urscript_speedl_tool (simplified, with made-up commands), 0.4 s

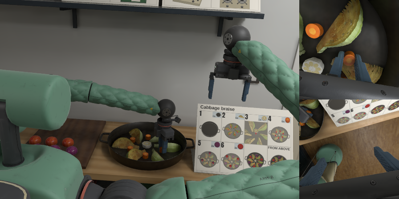R 300 326 915, 0 100 0, 100 0 -9, 110. L 96 674 1105, 0 100 0, 42 0 -91, 25. Camera 705, 2 36 93, 100 -5 0

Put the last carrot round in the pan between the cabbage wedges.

right: speedl(in_tool([-0.002, 0.002, 0.000, 0.00, 0.00, 0.00]), a=5)
right: rq_move(0)
left: speedl(in_tool([0.001, 0.003, 0.023, 0.00, 0.00, 0.00]), a=5)
left: rq_move(220)
